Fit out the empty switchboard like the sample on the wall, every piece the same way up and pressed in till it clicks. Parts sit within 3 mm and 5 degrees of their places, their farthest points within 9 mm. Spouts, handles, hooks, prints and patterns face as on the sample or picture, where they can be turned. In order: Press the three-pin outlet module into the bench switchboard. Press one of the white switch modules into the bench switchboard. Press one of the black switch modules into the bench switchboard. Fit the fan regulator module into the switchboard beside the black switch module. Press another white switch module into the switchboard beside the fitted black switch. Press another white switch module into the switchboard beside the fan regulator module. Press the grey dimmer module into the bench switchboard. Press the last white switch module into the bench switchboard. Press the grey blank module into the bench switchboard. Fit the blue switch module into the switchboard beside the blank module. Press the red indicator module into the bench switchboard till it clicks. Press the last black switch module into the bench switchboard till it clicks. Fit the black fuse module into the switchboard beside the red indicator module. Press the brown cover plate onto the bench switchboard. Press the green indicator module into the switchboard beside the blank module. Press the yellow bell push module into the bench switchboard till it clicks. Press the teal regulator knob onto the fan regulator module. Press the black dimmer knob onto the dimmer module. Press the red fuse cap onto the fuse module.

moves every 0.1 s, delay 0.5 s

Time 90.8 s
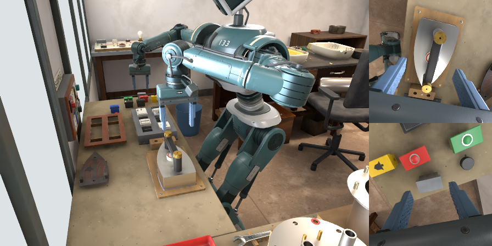C527 R439625600499600500401499485058e493558651 L495593426500600500404500472075e563552398

R501511500
R501513499
R501512500
R500510500
R500507500
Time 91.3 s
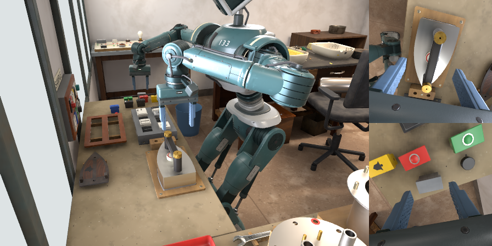C527 R439626600500600500401500485058e493558651 L495593426500600500404500472075e563552398

R500504500
hold
hold
R500500500500499500478
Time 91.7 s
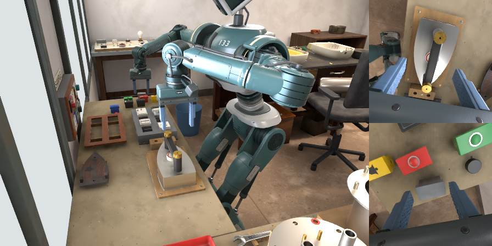C527 R439631600500600500401499486058e493559651 L495593426500600500404500472075e563552398

hold
hold
hold
hold
hold
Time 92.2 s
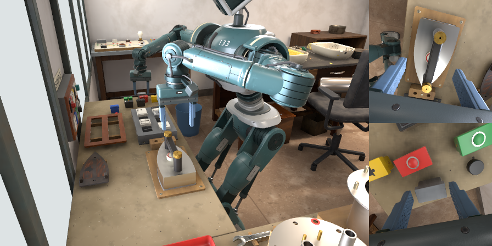C527 R439633600499600500401499485058e492559651 L495593426500600500404500472075e563552398

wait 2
R500496500
R500490499
R501478498
R502467495
R506462484
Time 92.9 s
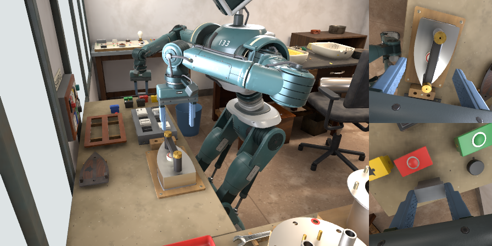C527 R439633600499600500401499485044e492559651 L495593426500600500404500472075e563552398

R510463473500499499500
R514473464500498499500
R517483457500498500500
R517492455500498500500e471508484
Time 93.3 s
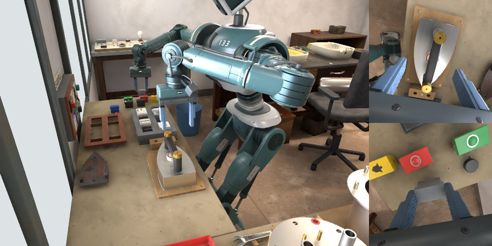C527 R440626599499600500401499485044e493558651 L495593426500600500404500472075e563552398

R517498454500498500500
R518500454500498500500
R518501454500498499500
R518502453499498500500
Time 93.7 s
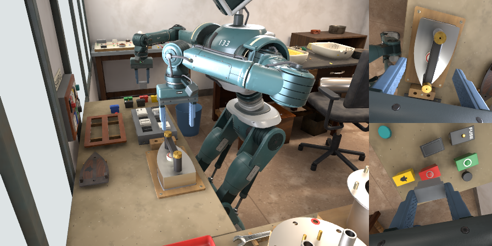C527 R445612586500600500402500483044e489559649 L495593426500600500404500472075e563552398

R518504454499498500500
R518506455499498500500
R517507455500498500500e472508457
R517509454500497499500
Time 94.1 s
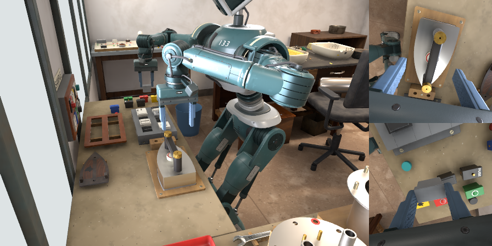C527 R453611567499600501402500480044e476563640 L495593426500600500404500472075e563552398

R517509454
R518509455499498500500
R517508457499498500500
R515507460500498500500
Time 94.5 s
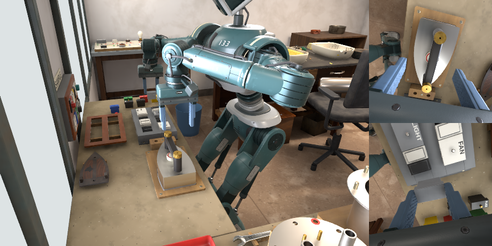C527 R460612549499600500403499477044e462569624 L495593426500600500404500472075e563552398

R513506466500498500500
R509503478
R505502489
R501501496
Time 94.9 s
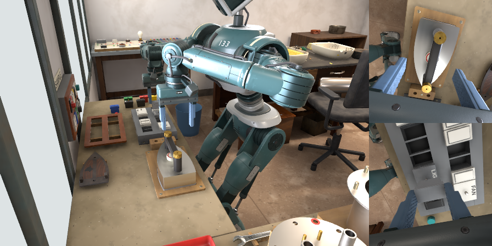C527 R469616527500600500404500473044e452573602 L495593426500600500404500472075e563552398

hold
hold
hold
R500503500
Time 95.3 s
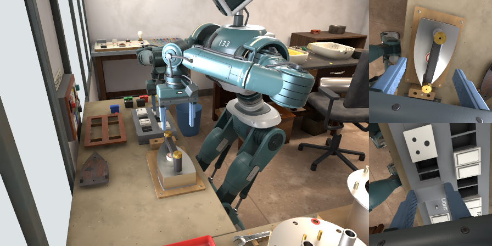C527 R474618515500600501404500471044e450575585 L495593426500600500404500472075e563552398

R500507500
R499510500
R499511500
R500511500
R500511500
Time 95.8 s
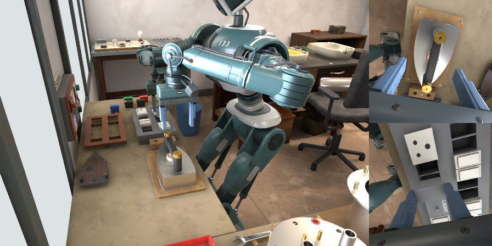C527 R474619514500600500404500471044e450576584 L495593426500600500404500472075e563552398

R500513500
R500515500
R500516500
R500518500500499500500
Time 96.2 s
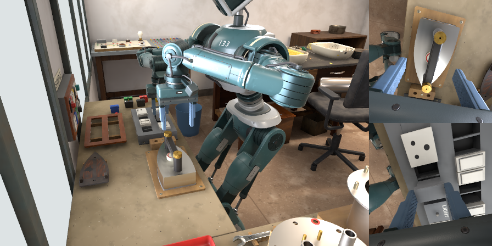C527 R474623514500600500404500472044e451577585 L495593426500600500404500472075e563552398

R500519500
R500520500
hold
hold
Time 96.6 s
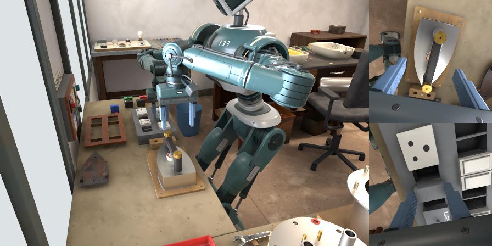C527 R474628514500600500404500471044e451580585 L495593426500600500404500472075e563552398

hold
R500507500
R500501500500500499511
R500499500
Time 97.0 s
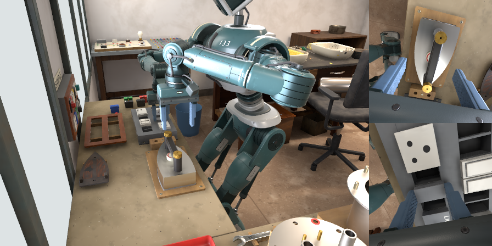C527 R474630514499600500404499471044e452581586 L495593426499600500404499472075e563552398

hold
hold
hold
hold
R500493500
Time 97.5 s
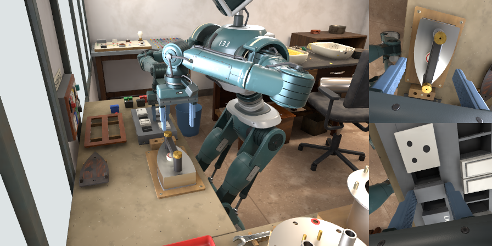C527 R474630514499600500404499471046e452581586 L495593426500600500404500472075e563552398

R500486501
R497482503
R491481506500501500503
R479488514
R466496522
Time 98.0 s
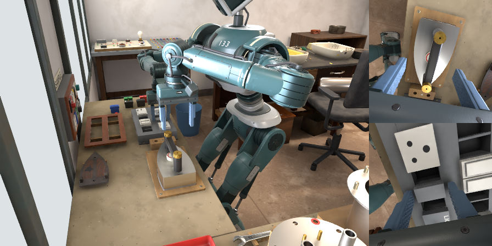C527 R474630514500600500404500471055e452581586 L495593426500600500404500472075e563552398

R458500528
R455500530
R454500531
R454500531
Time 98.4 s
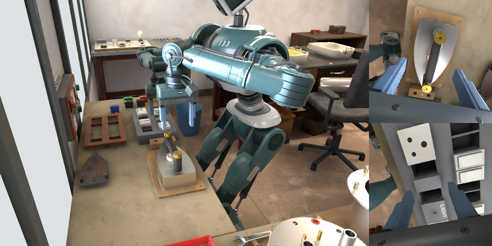C527 R472623515500600500404500471057e451577587 L495593426500600500404500472075e563552398

R454501531
R454503531
R454504531501500501500
R454505531
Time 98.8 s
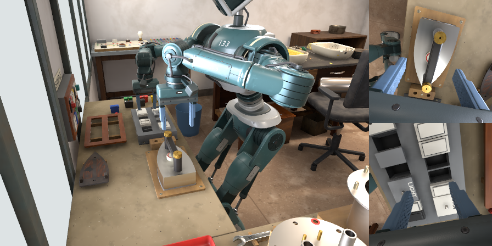C527 R455622526500600500404500471058e452574601 L495593426500600500404500472075e563552398

R457504529
R463504525
R475503517
R487501508
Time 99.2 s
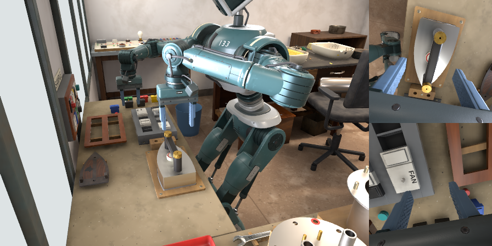C527 R437622538501600500404500471058e456572612 L495593426500600500404500472075e563552398

R494500503
hold
hold
hold
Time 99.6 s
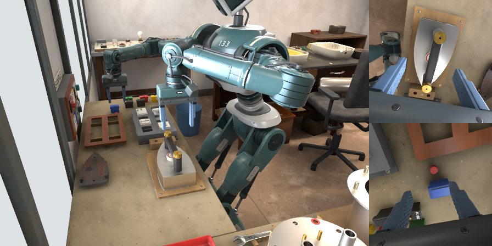C527 R418624550500600500404500471058e457571615 L495593426500600500404500472075e563552398

hold
R501504500
R501508501
R501512501
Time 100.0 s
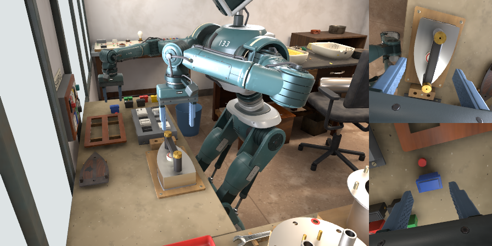C527 R412625554500600500404500471058e457571615 L495593426500600500404500472075e563552398

R501514501
R501513500
R500510500
R500507500
R500504500
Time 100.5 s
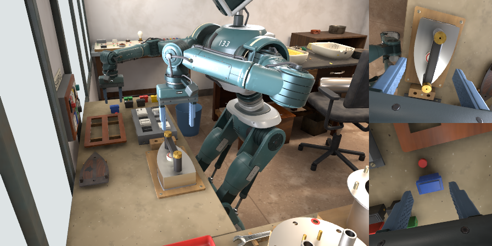C527 R413627554500600500404500471058e457572615 L495593426500600500404500472075e563552398

hold
hold
R500500500500500500478
hold
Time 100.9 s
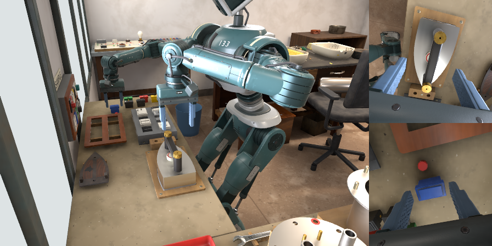C527 R413632554500600500404500471058e458573615 L495593426500600500404500472075e563552398

hold
hold
hold
hold
R500496500
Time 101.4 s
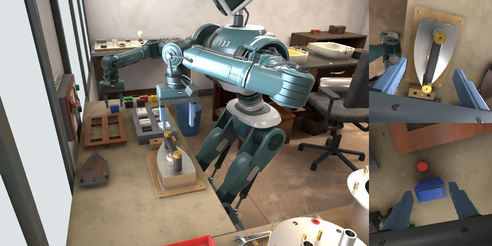C527 R413633554500600500404500471052e458574615 L495593426500600500404500472075e563552398

R502490499
R507478494
R514468489
R525466482
R533470475e496489495
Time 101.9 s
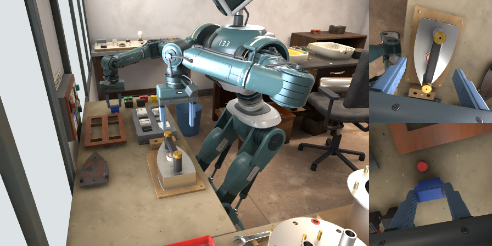C527 R413632554500600500404500471044e458574615 L495593426500600500404500472075e563552398

R537482471e495492492
R539493470e494500487
R540499470e494504486
R539500470
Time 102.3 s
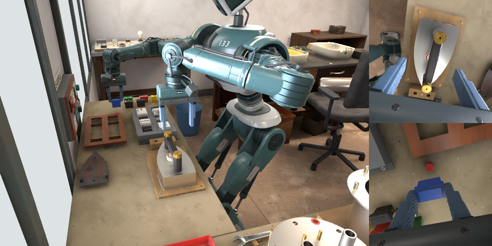C527 R417622551499600500404499472044e457571615 L495593426500600500404500472075e563552398

R539501470
R540503470
R539504470499500499500
R539504470
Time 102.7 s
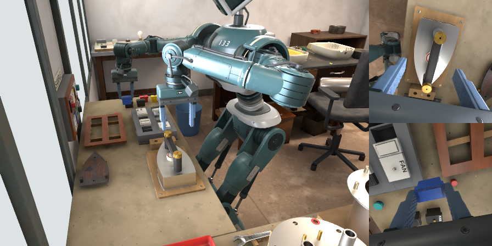C527 R434615539499600501404499471044e455568611 L495593426500600500404500472075e563552398

R539505470
R538505471
R535504474
R529503478
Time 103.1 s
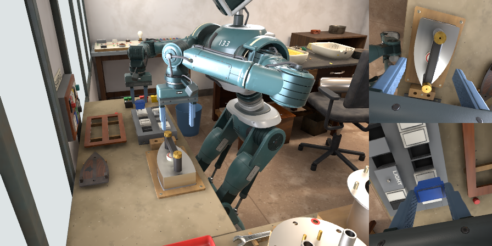C527 R452616526499600501404500471044e452570602 L495593426500600500404500472075e563552398

R519502485
R510502492
hold
hold
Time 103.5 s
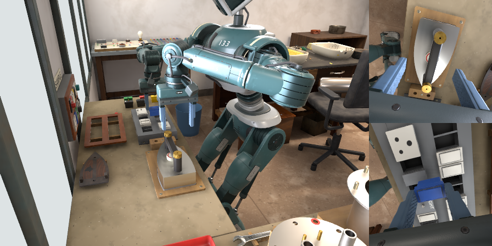C527 R469617513500600500404500471044e450573587 L495593426500600500404500472075e563552398

hold
R500504500
R500508500
R500511500
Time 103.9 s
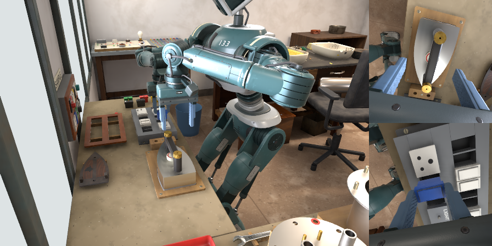C527 R476618508500600500404500471044e450575578 L495593426500600500404500472075e563552398

R500511500
R499511500
R500512501
R500513500
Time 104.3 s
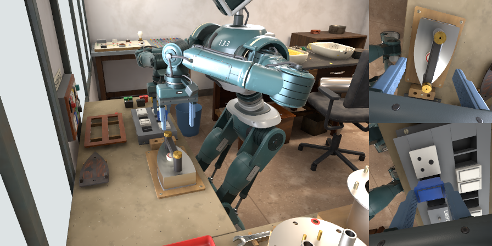C527 R476620508500600500404500471044e450575578 L495593426500600500404500472075e563552398

R500515500
R500517500
R500517500
R500519500
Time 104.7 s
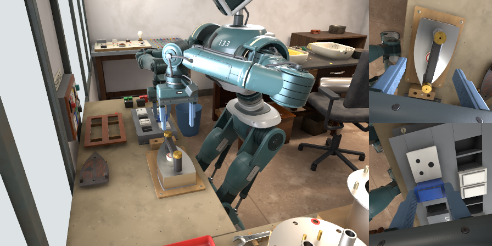C527 R476625508500600500404500471044e451578578 L495593426500600500404500472075e563552398

R500517500
hold
hold
R500508500
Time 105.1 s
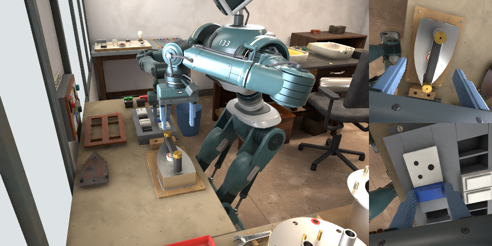C527 R476629508499600500404499471044e451580579 L495593426500600500404499472075e563552398

R501501500501500500511
R501499500
hold
hold
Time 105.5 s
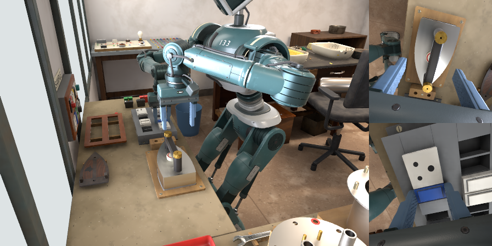C527 R476630508499600500404499471044e452581579 L495593426499600500404499472075e563552398

hold
hold
R498493505499503500500
R495487512499506500481
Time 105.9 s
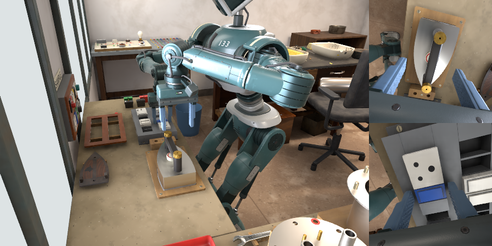C527 R476630508499600501404500471055e451581579 L495593426500600500404500472075e563552398

R490485527500514500500
R484488542500523500500
R480493552500529499500
R479498557500531499500
R479500558500531500500
